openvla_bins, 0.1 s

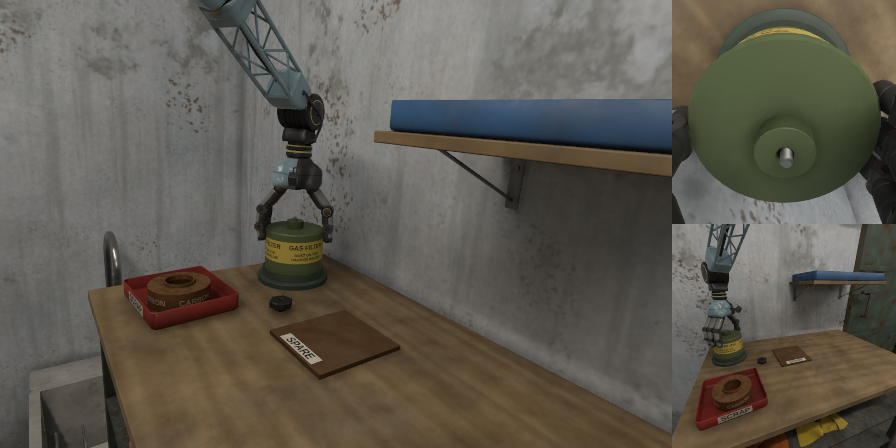R -98 17 999, -7 97 23, -99 -9 6, 133, tips 0 -79 176, 30 72 178, 0 77 178, -30 72 178. Camera 379, 6 -97 -24

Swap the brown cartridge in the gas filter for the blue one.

128 128 128 128 128 128 223 128 128 128 128 128 128 128 128 128 128 128 128
